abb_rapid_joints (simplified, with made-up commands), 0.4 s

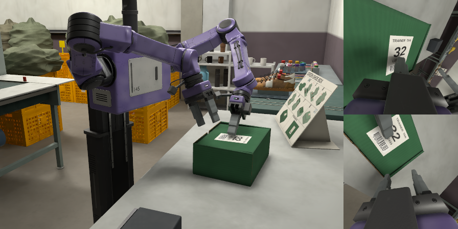R joints 129 36 60 121 -69 -76 23, 481 -93 196, 41 3 -91, 90 -17 40, 59. L joints 125 29 39 105 -9 -27 32, 513 23 131, 12 -66 -74, 13 -73 67, 0. Torso joints 719. Base. Camera 1006 -963 508, -59 76 -28, 79 61 -1
T_ROB_R: MoveAbsJ [129.3,36.3,60.0,121.2,-68.9,-75.6,22.8], v10, fine, tool0;
T_ROB_R: g_MoveTo 58.9;
T_ROB_L: MoveAbsJ [125.1,29.4,39.4,105.1,-9.2,-27.2,31.6], v10, fine, tool0;
T_ROB_L: g_MoveTo 0.0;
Set_torso [718.6];
Set_base [0.0,0.0,0.0];

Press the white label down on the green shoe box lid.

T_ROB_R: MoveAbsJ [127.7,40.1,58.6,107.5,-48.9,-83.6,12.3], v150, fine, tool0;
T_ROB_R: g_MoveTo 93.9;
T_ROB_L: MoveAbsJ [127.1,29.4,37.7,111.1,-10.7,-21.8,31.4], v80, fine, tool0;
T_ROB_L: g_MoveTo 0.5;
Set_base [0.1,0.0,0.0];
